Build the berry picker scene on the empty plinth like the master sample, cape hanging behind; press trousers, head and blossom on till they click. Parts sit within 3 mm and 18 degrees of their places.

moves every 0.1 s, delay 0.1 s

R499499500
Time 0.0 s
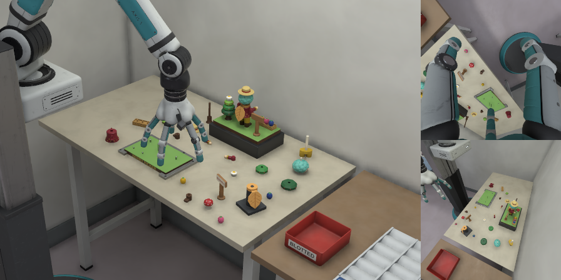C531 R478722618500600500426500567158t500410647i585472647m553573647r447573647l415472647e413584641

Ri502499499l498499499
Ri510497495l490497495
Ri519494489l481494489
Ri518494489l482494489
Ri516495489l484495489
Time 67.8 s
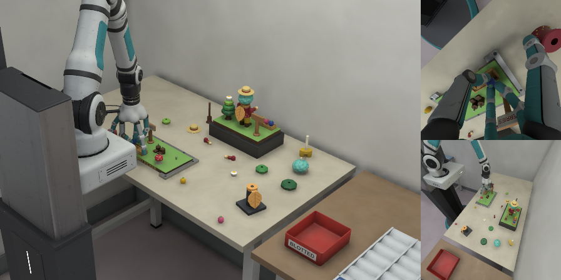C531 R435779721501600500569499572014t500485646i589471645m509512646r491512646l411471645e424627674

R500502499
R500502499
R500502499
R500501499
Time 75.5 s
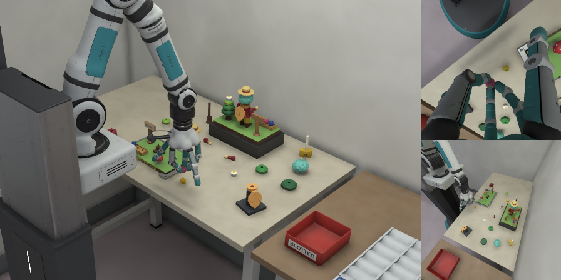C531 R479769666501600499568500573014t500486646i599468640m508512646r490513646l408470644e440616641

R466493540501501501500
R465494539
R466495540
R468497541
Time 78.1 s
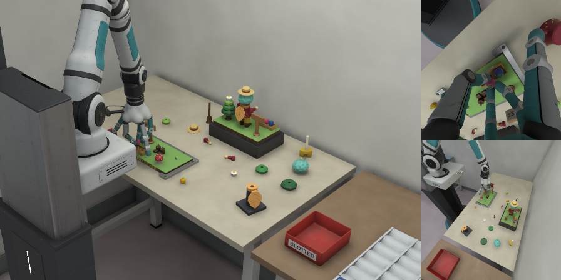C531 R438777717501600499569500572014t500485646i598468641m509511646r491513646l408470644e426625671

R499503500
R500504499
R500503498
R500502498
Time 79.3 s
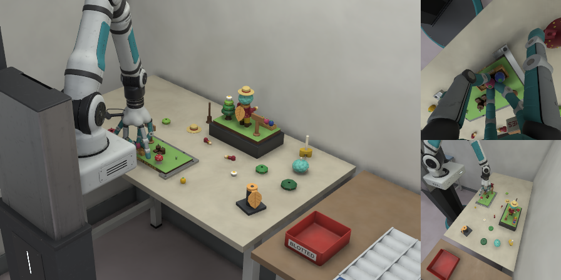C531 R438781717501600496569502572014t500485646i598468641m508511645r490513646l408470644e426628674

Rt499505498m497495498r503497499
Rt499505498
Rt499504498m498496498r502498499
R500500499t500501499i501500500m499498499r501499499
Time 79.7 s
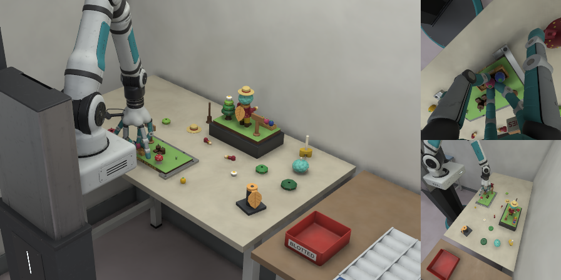C531 R438781717501600496569502572015t500485646i598468641m508512646r490513646l408470644e426628674

Rt500500499m500500499r500500499
R500500499t500499499
Rm500501499r499500499
Rt500499500i499500501m501501500r499501500
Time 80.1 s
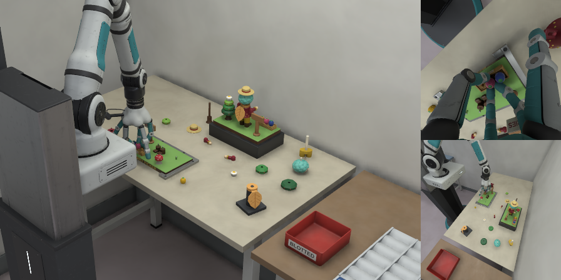C531 R438782717501600496569502572017t500484646i598468641m509512646r490514646l408470644e426628675

Rt500498500m501502500r498502500
R500495499i499500501
R500491499m501501500r500501500
R500486499t500499500i507498495m501501500l491497494
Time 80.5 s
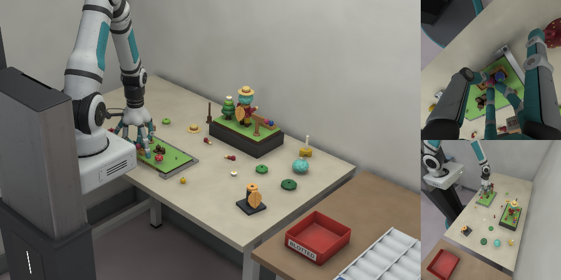C531 R438780718501600496569503572021t500482646i598468642m510514645r488515646l408470644e426628674

R500484498t500498501i509497493m502502501l488497492
R500489498i507498494r500501501l488496492
Ri509497492l488496491
Ri509497492l491497492
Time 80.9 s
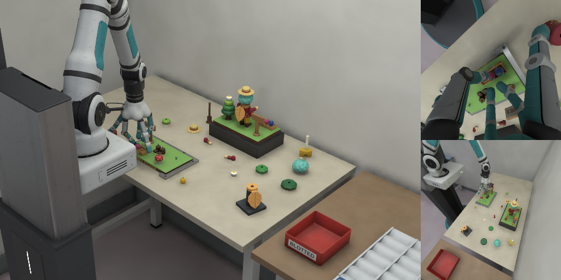C531 R438775717501600496569502572024t500480646i602467638m511516646r488516646l396466636e425625670

Rl494498494
R500497499t500498500i506498495m501502500r499501500
R501488498t500495500i506498495m503505500r497504500
R503479495t500492500i506498494m505507500r495507500l498500499
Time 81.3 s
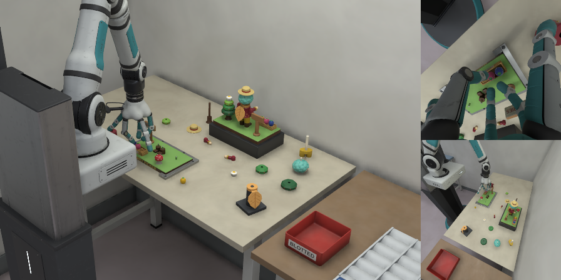C531 R438775717501600496569503572026t500479647i608465633m512517646r488517647l389463630e425625670

R511473487t500491500i504499496m506508500r494508500
R520473478501500501500i503499497
R528483470
R534494465501499500500r499501500
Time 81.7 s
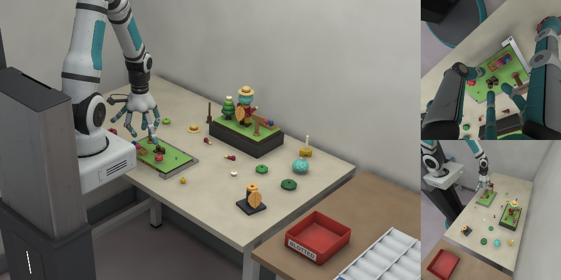C531 R445764711500600497569502572045t500469647i610464631m518525646r482525647l387463629e425619659

R535502463
R535506462
R535509463501499499500
R534512463
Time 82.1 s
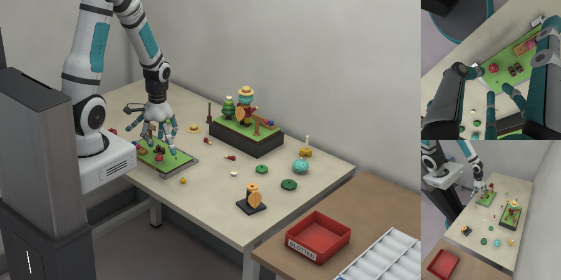C531 R460765695499600498568502573047t500469647i611464631m518525646r482525647l387463629e430616651

R533517464
R532521466501500500500
R527524470501499500500
R522523476
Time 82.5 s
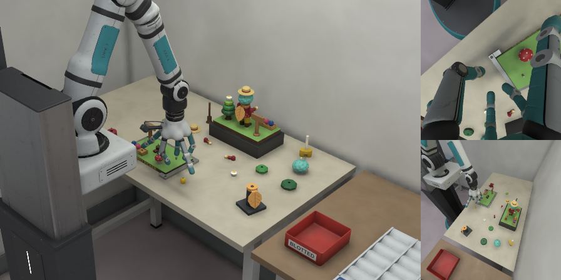C531 R475773680499600500568500574047t500469647i611464631m518525646r482525647l387463629e440619649

R513521486
R505519494
R501511497
hold
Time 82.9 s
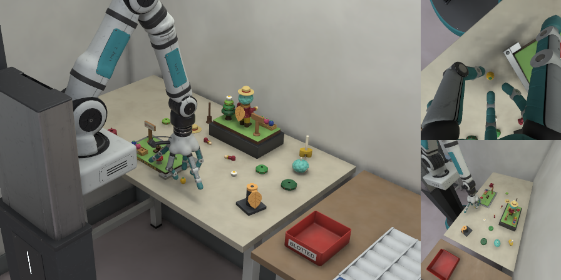C531 R480782675499600500567500574047t500469647i611464631m518525646r482525647l387463629e451624652

hold
hold
R500506500t500502500m499499500r501499500
R500512500500500499500t500505500m497496500r503496500
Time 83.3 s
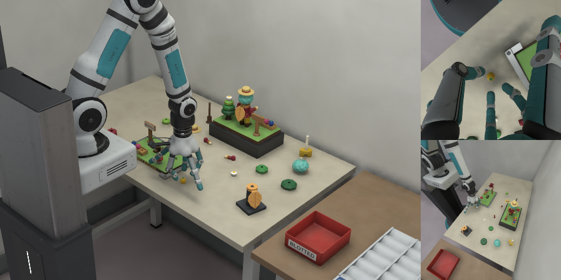C531 R480783675500600500567500574047t500469647i611464631m518525646r482525647l387463629e451625652

R500513499t500508500m495494500r505493500
R500510499t500510500m494492500r506491500
Rt500511500m494491500r507490500
Rt500511500m493490500r507490500
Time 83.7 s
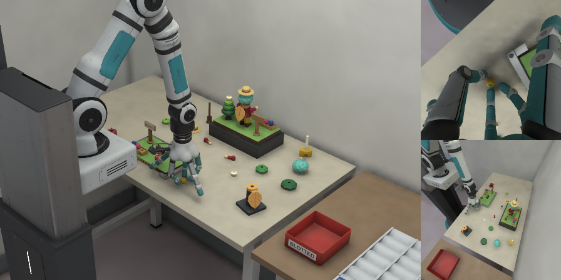C531 R480788675500600500567500574029t500479647i611464631m513519647r487518647l387463629e455628656

R499499499t500503499i501500499m499498499r502498499l501500500
Rt500506497i499500500m497495497r504495497l502501502
R500500499t500509495i496501503m496494496r505493495l505502505
Rt500510495i494502505m495493496l506502505
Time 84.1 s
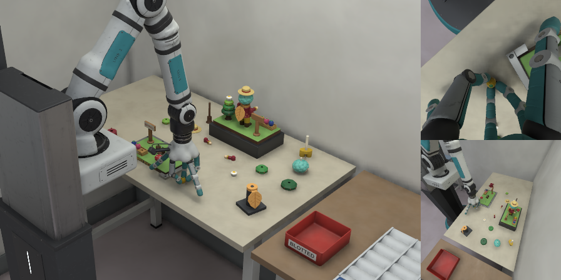C531 R480788675500600500567500574015t500485646i609465633m510513646r491513646l388464630e455628656

Ri495502504m495494497r505493496l506502505
Rt500508496i497501502l506502505
Ri498501501l506502505
Rl506502504
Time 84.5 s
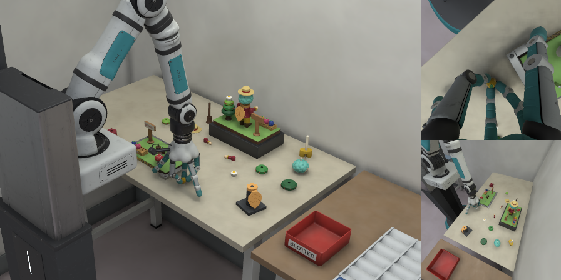C531 R480788675500600500567500574014t500486646i599468641m509513646r491512646l395466636e455628656

hold
Ri503499498l503501502
R499498499l505501503
R499489499l506501503
R499479500
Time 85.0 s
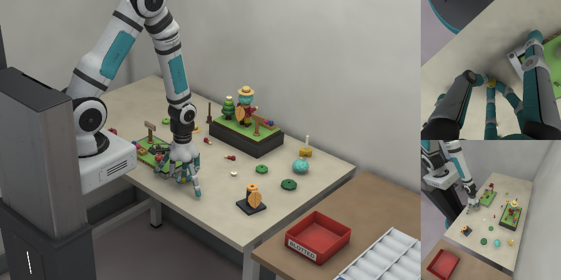C531 R480788675500600500567500574014t500486646i596469642m509513646r491512646l402468641e455628656

R495469504l503501502
R489462510500502500500l504502502
R481464520500503500500
R473471528500504501500l502501501
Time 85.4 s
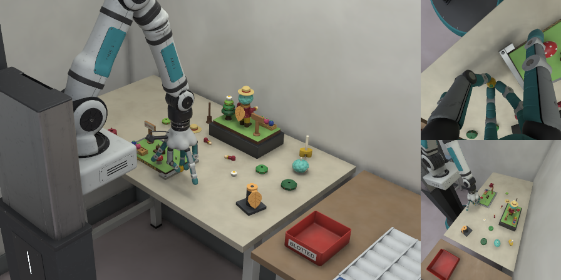C531 R477775677501600500568499573014t500486646i597469642m509513646r491512646l407470644e444620649

R467479534500505501500r504493496l502500500
R465487537500506500500
R464495538501506500500
R463500538501506501500
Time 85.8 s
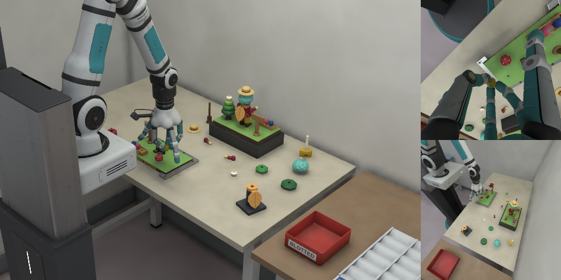C531 R464766692501600499574500568014t500486646i597469642m509513646r491512646l411471645e432616649

R463504538501506501500
R465509536501505501500
R473517528501504501500
R482523519500503501500
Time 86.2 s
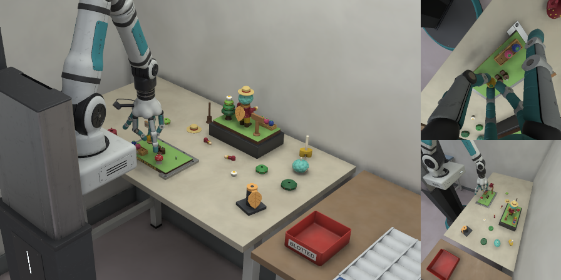C531 R447767708501600500579499561014t500486646i597469642m509513646r491512646l412471645e427618658

R492523509
R498518502501500501500
R500509499
R500502498
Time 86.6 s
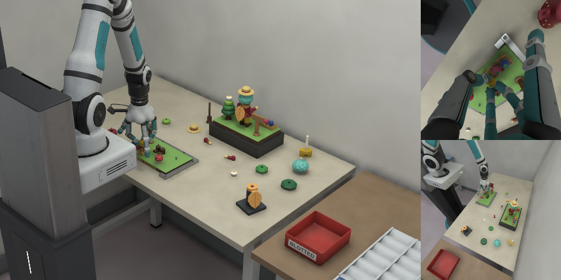C531 R442777714500600500581500559014t500486646i597469642m509513646r491512646l412471645e428624668

hold
hold
hold
R501500498
R501500497
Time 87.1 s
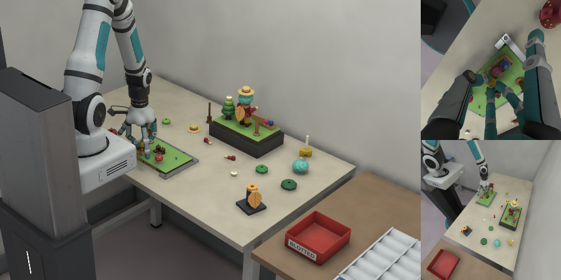C531 R442778714500600500581500559014t500486646i597469642m509513646r491512646l412471645e428624669

R500501497
R500502498
R500503498
R500502499
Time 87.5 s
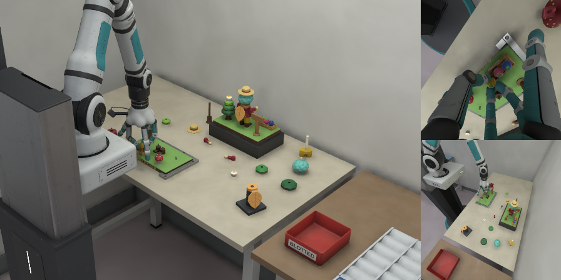C531 R442779713500600500581500559014t500486646i597469642m509513646r491512646l412471645e428625669

R500502499
R500502499
R500502499
R500501499
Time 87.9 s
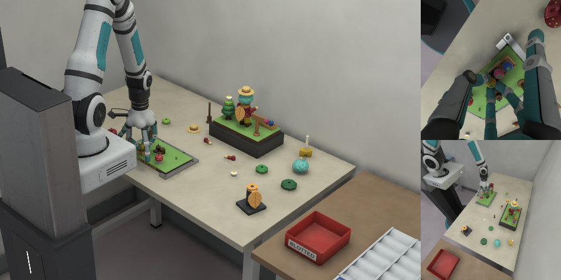C531 R442780713500600500581500559014t500486646i597469642m509513646r491512646l412471645e429626670

R500502499
R500503499
hold
hold
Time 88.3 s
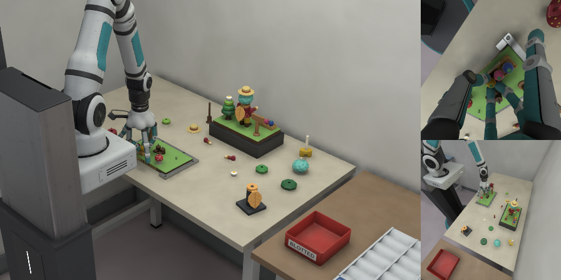C531 R442781713500600500581500559014t500486646i597469642m509513646r491512646l412471645e429626671

hold
Rt500504498i501500499m498497498r503497498
R500500498t500499500i501500500m500499500r500499500
Rm500501500r500501500
Rm500501500r499501500
R500500499t500500499m500501500
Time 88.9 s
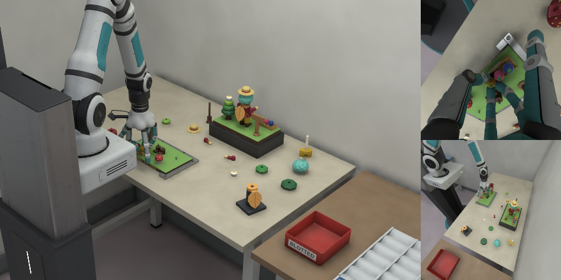C531 R442781713500600500581500559016t500484647i597469642m510513646r491512647l412471645e429627672

R500499499t500499500m501501500r499502500l498500499
R500496499t500496500m502503500r497504500l497499499
R500491499
R500486499i507497495r499502500l490497495
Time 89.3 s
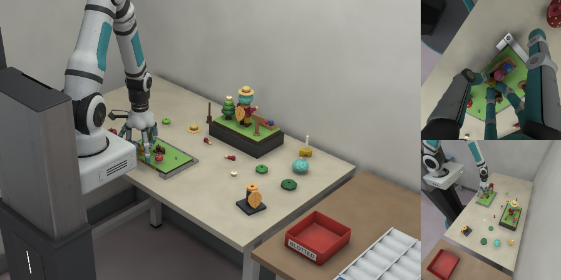C531 R442781713500600500581500559020t500483646i598469641m511515646r489514646l410471644e429626671

R501484499i510496492l485495491
R500489498l485495490
Rl488496491
Ri504499496l492498493
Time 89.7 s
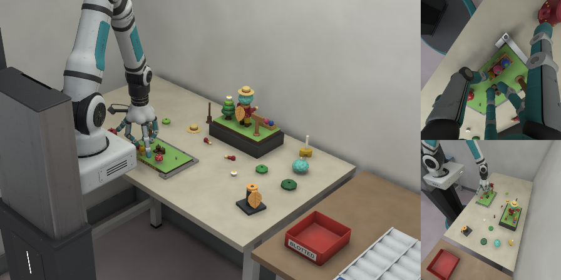C531 R442775713500600500581500559025t500480646i605466636m512517646r488516646l396466637e427623667

Ri504499497
R501497499t500497500i505499496m501501500r499502500l497499497
R501488499t500494500m503504500r497505500
R503478499t500491500i504499497m505507500r495507500
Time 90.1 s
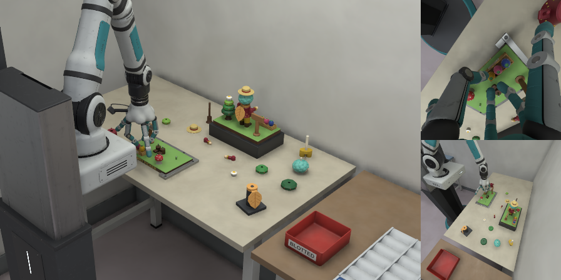C531 R442775713500600500581500559025t500480646i606465635m512517646r488517646l389464630e427623667

R511470498500498500500i504499497
R521465499500497500500i504499496
R533468500500495500500i503499497
R542474500500493500500i503499496r499501500
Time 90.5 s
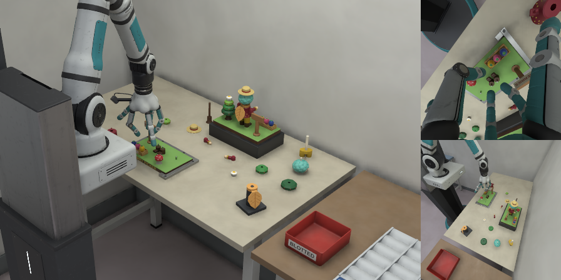C531 R447763713500600500579500561042t500471646i610465632m517523646r483523646l388463629e426618657

R547480500500493500500
R548483500500493499500
R549485499500493499500
R549486499500493499500
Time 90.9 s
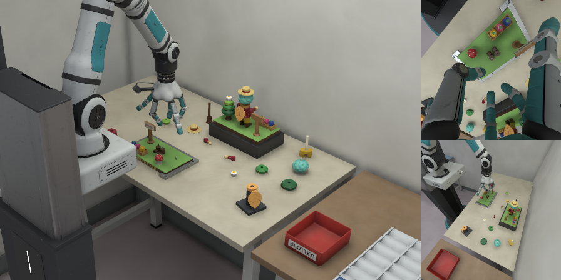C531 R467753714500600501572500569043t500471646i609465632m517524646r483524646l388463629e431617653

R549486499499492500500i504498496
R549487499499492500500
R549488500500493499500
R549488500501493499500
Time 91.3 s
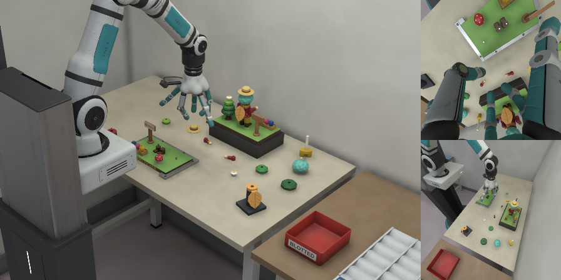C531 R490748715499600500563501577043t500471646i610464632m517524646r483524646l388463629e439620654

R550489499500493499500
R550490499500492499500
R550491500500492500500
R550492499500493500500
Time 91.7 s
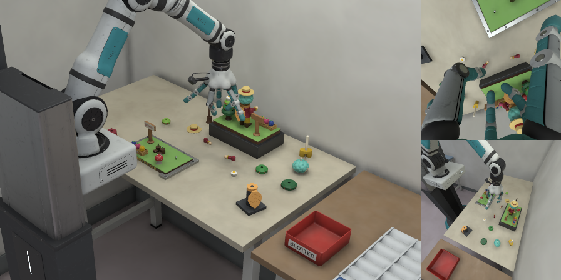C531 R512743715500600500554500584043t500471646i611464631m517524646r483524646l388463629e449625656

R550495499500493499500
R548499500500492499500
R543506500500493499500
R536511499501495499500
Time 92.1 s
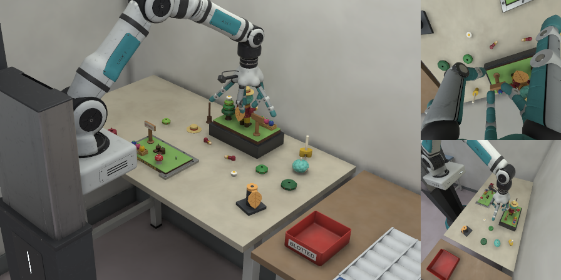C531 R534741716499600500543501590043t500471646i611464631m517524646r483524646l388463629e461635660

R526512499501496499500
R517511499500497499500
R508506500
hold
